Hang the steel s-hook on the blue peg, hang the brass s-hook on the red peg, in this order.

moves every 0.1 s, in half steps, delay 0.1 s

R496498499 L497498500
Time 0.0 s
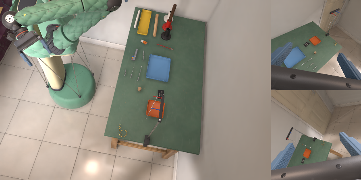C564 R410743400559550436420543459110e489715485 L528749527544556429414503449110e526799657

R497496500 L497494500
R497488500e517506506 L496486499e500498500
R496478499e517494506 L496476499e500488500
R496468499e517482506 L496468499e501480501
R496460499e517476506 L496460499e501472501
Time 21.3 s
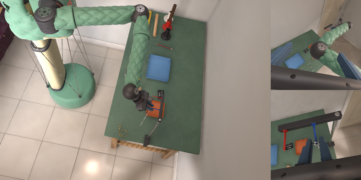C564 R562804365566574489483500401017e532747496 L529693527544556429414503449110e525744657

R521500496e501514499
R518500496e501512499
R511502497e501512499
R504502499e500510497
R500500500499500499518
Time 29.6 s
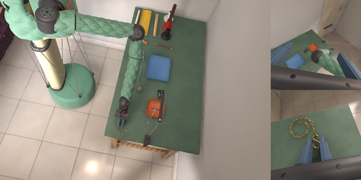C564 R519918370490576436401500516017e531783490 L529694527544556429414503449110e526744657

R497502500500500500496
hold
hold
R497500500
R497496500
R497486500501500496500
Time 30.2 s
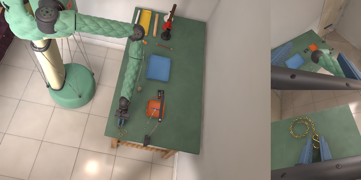C564 R519918370490576436401500516017e531783490 L529694527544556429414503449110e526744657

R499474499500502492500
R500460500497506486500
R499448501497510480500e497496537
R503436503497512472500e494500551
R504426501497514466500e494494548
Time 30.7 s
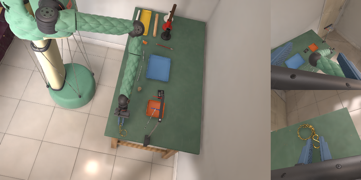C564 R519908370496577436403513521017e530782497 L528694527544556429414503449110e526744657

R507418501499516462500
R508416503500518458500
R510418502505518456500e504454513
R511416503507516456500e507440499
R513418504510516456500e510422490
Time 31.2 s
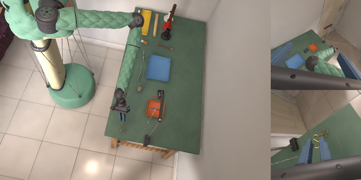C564 R522886371515575436420547536017e529777509 L529694527544556429414503449110e526744657

R514418506512518458500e509414477
R515418507516518459500e507402470
R517416509519516459500e505392465
R518416510522516459500e500382458
R520416511523516461500e493372448
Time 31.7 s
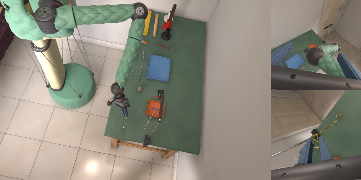C564 R527864373535574442450567555017e531752505 L529694527544556429414503449110e526744657

R520420511526514463500e486370443
R524416513529514463500
R525416514531514466500e473388459
R521420516533514468500e471404467
R525418517534514469500e468410473
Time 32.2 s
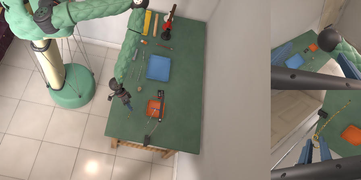C564 R534842378552572455483561577017e526718492 L528694527544556429414503449110e526744657

R527420519536514473500e461408466
R527418519537514475500e454400461
R527418519538514476500e454412470
R528418520540512478500e448412467
R531422520540510481500e451426473
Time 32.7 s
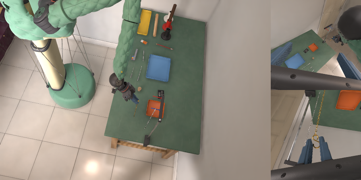C564 R542820383565571472507532595017e514690484 L528694527544556429414503449110e526744657

R532434516535510485500e465452487
R535446513528508489500e473464487
R538458507523506492500e490486496
R534470503517504494500e508512511
R530484502509502497500e515520513
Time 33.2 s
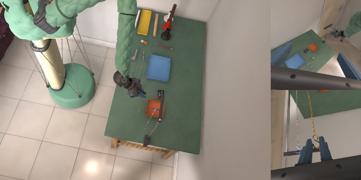C564 R552805386571569486517503599017e504675479 L528694527544556429414503449110e526744657

R524492499503502497500
R516496499
R506498497
hold
hold
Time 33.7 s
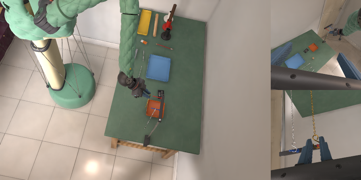C564 R557804386572568487518500598017e505676481 L529694527544556429414503449110e526744657

hold
hold
R499498501
hold
R499496501
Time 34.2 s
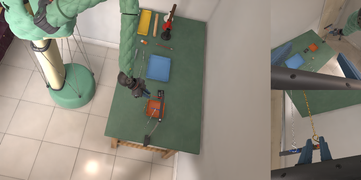C564 R557805386572568487518500598017e505676481 L529694527544556429414503449110e526744657

hold
hold
R496496501
hold
hold
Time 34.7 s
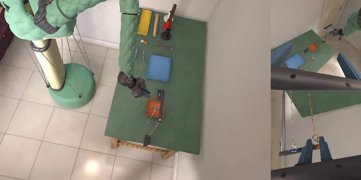C564 R557804386572568487518500598017e505676481 L528694527544556429414503449110e526744657

hold
hold
hold
hold
hold
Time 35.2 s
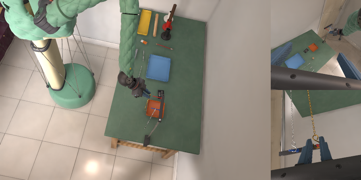C564 R557804386572568487518500598017e505676481 L529694527544556429414503449110e526744657

hold
hold
hold
hold
hold
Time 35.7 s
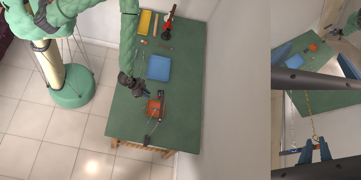C564 R557804386572568487518500598017e505676481 L528694527544556429414503449110e526744657

hold
hold
hold
hold
hold
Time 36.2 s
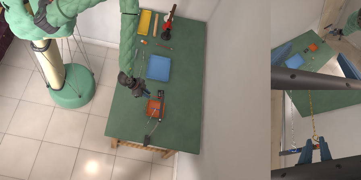C564 R557804386572568487518500598017e505676481 L529694527544556429414503449110e526744657

hold
hold
hold
hold
hold
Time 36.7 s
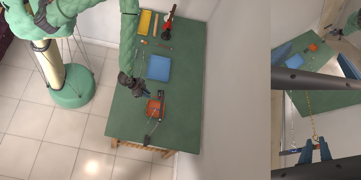C564 R557804386572568487518500598017e505676481 L529694527544556429414503449110e526744657

hold
hold
hold
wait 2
R501496499
R504498499
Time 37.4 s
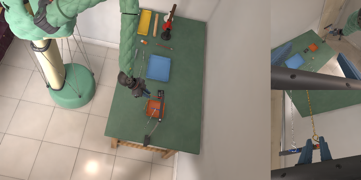C564 R557804386572568487518500598017e505676481 L529694527544556429414503449110e526744657

R510498499
R516498496
R521498496
R523500495
R523500495e520528503
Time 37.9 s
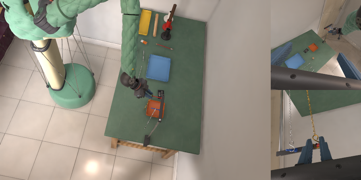C564 R561804385572568487518500598017e506677481 L529694527544556429414503449110e526744657

R524500496e525536512
R520502497e528540517
R514502497e527540516
R507504499e523532509
Re514520500
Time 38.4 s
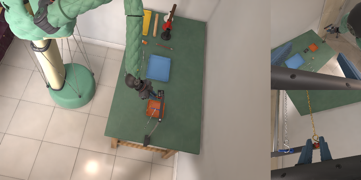C564 R568806384572568487518500598017e510683484 L529694527544556429414503449110e526744657

hold
hold
hold
R497498500
hold
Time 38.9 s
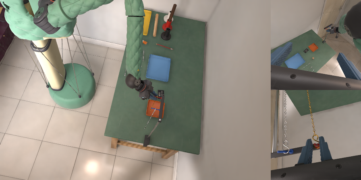C564 R568806384572568487518500598017e510684484 L528694527544556429414503449110e526744657

hold
hold
hold
hold
R497496500500500500518
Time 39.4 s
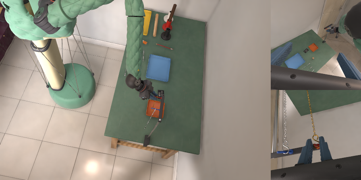C564 R568806384572568487518500598017e510684484 L529694527544556429414503449110e526744657

hold
R497498500
hold
hold
hold
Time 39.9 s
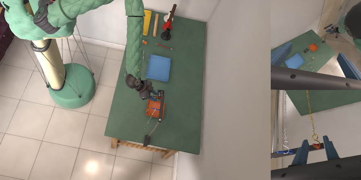C564 R568806384572568487518500598035e511684484 L528694527544556429414503449110e526744657

R493496501
R486496503
R476494504
R462494507
R448492509
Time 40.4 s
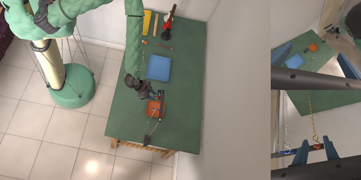C564 R566806385572568487518500598035e510684485 L529694527544556429414503449110e526744657

R433490512
R431490512
R436494512e496494499
R449496508
R465494504
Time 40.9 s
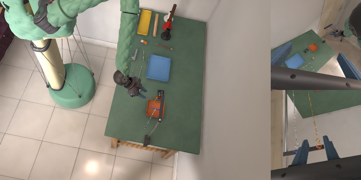C564 R550804388572568487518500598035e507680486 L528694527544556429414503449110e526744657

R480496503
R490498501
hold
hold
hold
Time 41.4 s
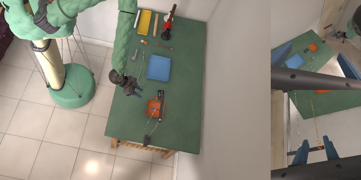C564 R545804388572568487518500598035e506679486 L529694527544556429414503449110e526744657

hold
hold
R496496499
hold
hold
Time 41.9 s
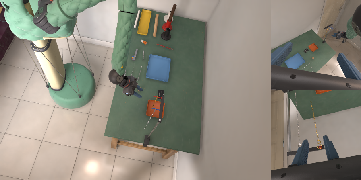C564 R545804388572568487518500598035e506679486 L528694527544556429414503449110e526744657

hold
hold
hold
hold
hold
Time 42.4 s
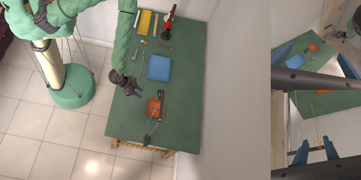C564 R545804388572568487518500598035e506679486 L529694527544556429414503449110e526744657

hold
hold
hold
hold
hold
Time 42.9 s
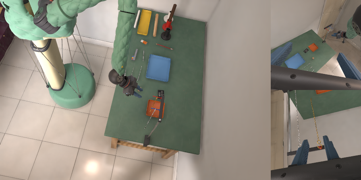C564 R545804388572568487518500598035e506679486 L529694527544556429414503449110e526744657

hold
hold
hold
hold
hold
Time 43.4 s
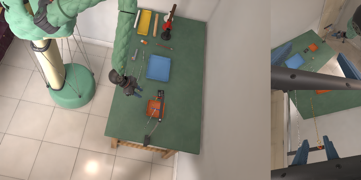C564 R545804388572568487518500598035e506679486 L529694527544556429414503449110e526744657

done
